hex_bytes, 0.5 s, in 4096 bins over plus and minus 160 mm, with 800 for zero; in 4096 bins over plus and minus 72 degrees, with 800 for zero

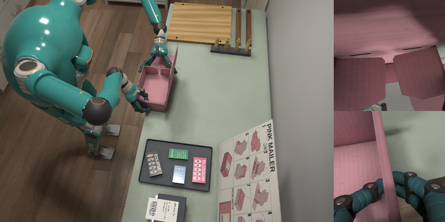R -131 1074 659, 52 83 -19, -33 -1 -94, 4, tips 0 -11 144, 12 9 145, -12 11 146. L -76 1059 859, -5 46 -89, 97 -18 -15, 126, tips 0 89 138, 12 -84 142, -12 -99 131. Base. Camera 1095, -3 86 51, 100 3 0

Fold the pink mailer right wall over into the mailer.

800800800800800800FFF8008008008008008008008008008008008008008008000008007B080A8007AE7D3800800800800800800
